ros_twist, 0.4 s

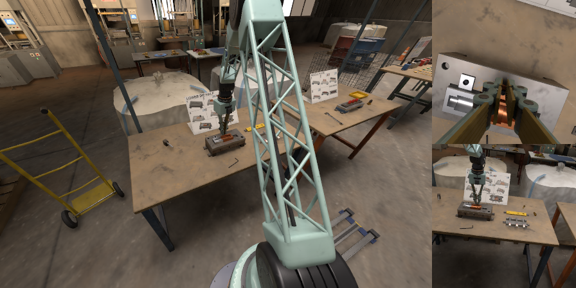R 829 -251 112, 0 1 -100, 14 -99 -1, 8. Base. Camera 56 174 775, 67 -32 -67, -43 -90 0

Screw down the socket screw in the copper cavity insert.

twist: {linear: {x: 0.000, y: -0.008, z: -0.002}, angular: {x: -0.01, y: 0.00, z: -0.75}}
gripper: {position: 0.023}
cmd_vel: {linear: {x: 0.000, y: 0.000}, angular: {z: 0.000}}
